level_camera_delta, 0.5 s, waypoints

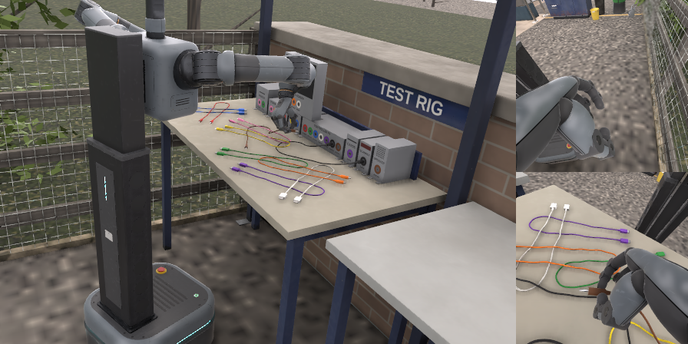R 172 630 1806, 43 90 -11, -70 25 -67, 0, tips 17 33 108, 25 54 109, 6 45 63, -14 43 56. L -496 579 2093, -32 88 35, 50 -15 85, 19, tips 17 -22 108, 26 -70 109, 6 -44 75, -13 -40 67. Base. Camera 1568, 3 41 91, 100 -7 0

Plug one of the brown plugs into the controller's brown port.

R567509471504439502500t502506497i500494496m500500500r500500500 L500500500500500500501t500500500i500500500m500500500r500500500 B500500500
